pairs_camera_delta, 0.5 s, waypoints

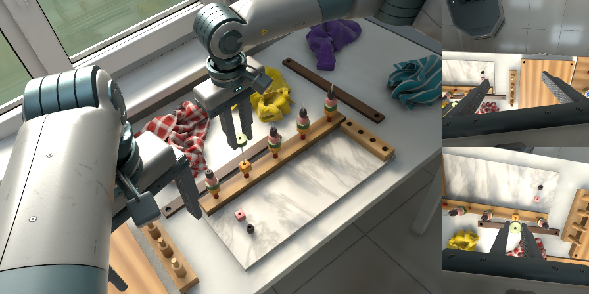R 40 -20 813, 16 64 76, -81 52 -27, 27. L -88 133 539, 15 64 76, -69 61 -38, 128. Camera 780, -15 -64 -76

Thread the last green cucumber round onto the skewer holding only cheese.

R: position x=+11 y=+46 z=+54 rotation rx=-0.1 ry=+0.0 rz=+0.0 grip=-2 | L: position x=+0 y=+0 z=+0
